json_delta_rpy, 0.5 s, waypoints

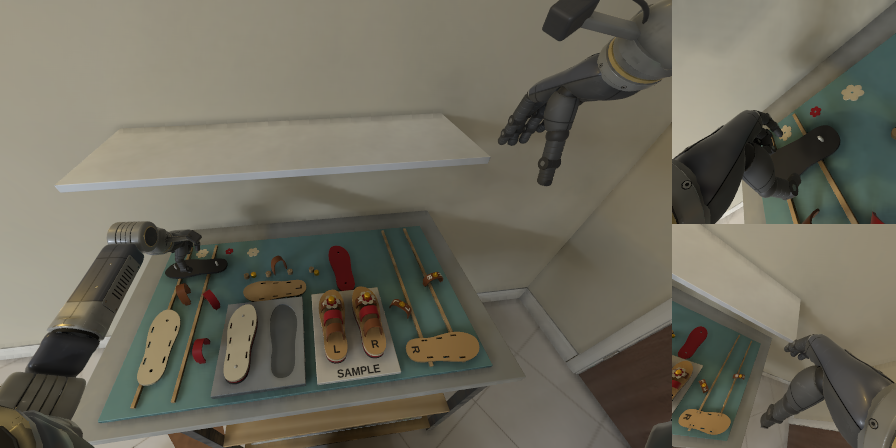R 484 -255 481, 0 0 -100, 100 0 0, 96, tips 15 -12 123, 21 106 124, 4 106 125, -13 107 122, -28 104 102. L 591 450 67, -1 0 -100, -99 -15 1, 42, tips 16 -7 119, 15 -86 120, 6 -43 74, -10 -40 66, -21 -39 59. Base. Camera 117 5 669, 73 4 -68, 5 -100 0

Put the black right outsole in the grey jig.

{"right": {"position": {"x": -0.4, "y": 0.1, "z": 0.0}}, "left": {"position": {"x": 1.8, "y": 2.0, "z": -35.2}, "rotation": {"roll": -0.2, "pitch": -0.7, "yaw": 0.5}, "grip": 0.43, "thumb": {"thumb_x": -0.1, "thumb_y": 0.1, "thumb_z": 0.0}, "middle": {"middle_x": 0.0, "middle_y": 0.0, "middle_z": -0.3}, "little": {"little_x": 0.3, "little_y": -0.1, "little_z": -0.1}}}
